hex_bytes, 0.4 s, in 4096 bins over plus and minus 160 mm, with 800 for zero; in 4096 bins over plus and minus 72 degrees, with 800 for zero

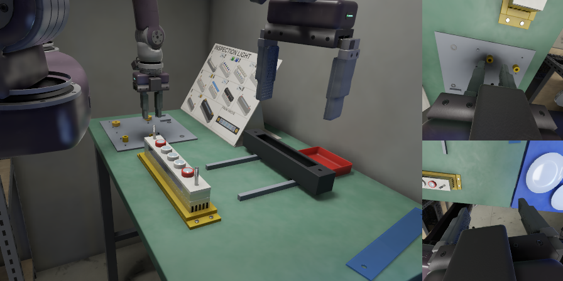R 120 112 419, 0 100 0, 71 0 -70, 94. L -164 312 927, 0 100 -1, -88 -1 -47, 30. Base. Camera 405, 2 39 92, 100 -5 0

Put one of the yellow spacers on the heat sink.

8037FC7FF80080080000078C7E59EB8047F97F3AE2800800800
